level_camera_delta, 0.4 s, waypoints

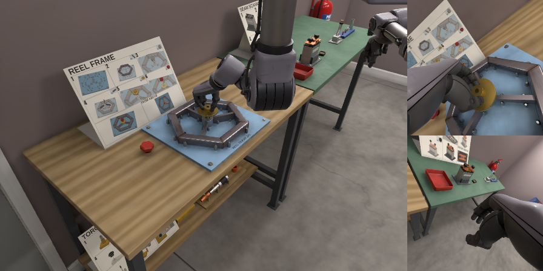R 675 500 1130, 0 100 0, 18 0 98, 36, tips 15 21 124, 23 73 125, 5 73 126, -11 40 66, -27 38 59. L 19 603 943, 2 100 2, 76 0 -65, 23, tips 16 -27 124, 22 -66 125, 5 -64 124, -12 -43 56, -28 -40 51. Base. Camera 1546, 0 62 79, 100 -1 0

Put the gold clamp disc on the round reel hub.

R500500500500500500501t500500500i499500500m500500500r500500500l500500500 L500512501500500500485t505466486i498519494m500516492r500500500l500500500 B500500500
